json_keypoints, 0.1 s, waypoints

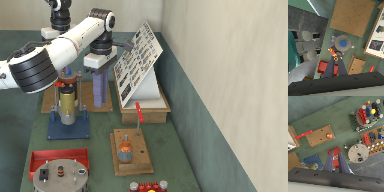R 410 -347 290, 0 0 -100, -82 -57 0, 19. L 410 -53 274, 0 1 -100, 100 0 0, 13. Base. Camera -68 -1226 846, 52 71 -47, 82 -56 7
{"right": {"points": [410.3, -346.6, 409.7, 426.4, -335.4, 289.7, 394.4, -357.7, 289.6]}, "left": {"points": [409.2, -54.2, 394.1, 426.1, -53.5, 274.2, 393.1, -53.4, 274.1]}, "base": [0.0, 0.0, 0.000]}

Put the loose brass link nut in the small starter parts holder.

{"right": {"points": [411.3, -344.7, 410.1, 426.7, -333.9, 289.9, 394.9, -356.6, 290.2]}, "left": {"points": [449.5, -7.3, 407.6, 459.6, -6.5, 287.6, 439.6, -6.5, 287.6]}, "base": [-0.2, 0.0, 0.000]}
